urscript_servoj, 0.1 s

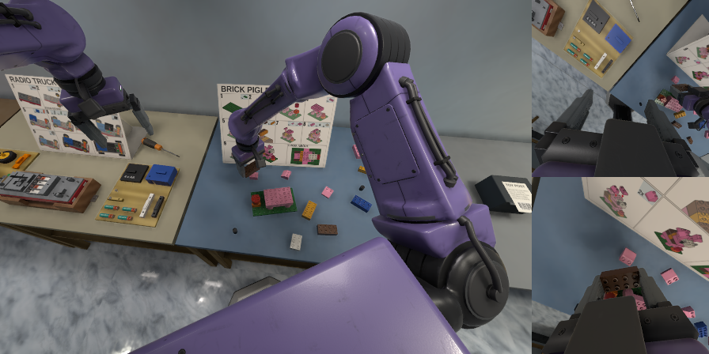R joints 124 3 20 91 -19 -45 29, 527 -137 93, 1 0 -100, 28 -96 0, 62. L joints 148 -3 14 79 18 -82 38, 560 146 340, 0 0 -100, 0 -100 0, 94. Torso joints 772. Base. Camera 114 -27 694, 50 -21 -84, -38 -92 0
servoj([2.1624, 0.0537, 0.3515, 1.5900, -0.3252, -0.7784, 0.5080]) # right
rq_move(86) # right
servoj([2.5859, -0.0469, 0.2370, 1.3793, 0.3215, -1.4363, 0.6703]) # left
rq_move(0) # left
set_torso([0.772])
set_base([0.000, 0.000, 0.0000])

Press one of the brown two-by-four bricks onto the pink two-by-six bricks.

servoj([2.2609, 0.1867, 0.3444, 1.8308, -0.5402, -0.6948, 0.2353]) # right
rq_move(113) # right
servoj([2.5868, -0.0472, 0.2370, 1.3790, 0.3215, -1.4368, 0.6708]) # left
set_base([0.000, 0.000, 0.0003])
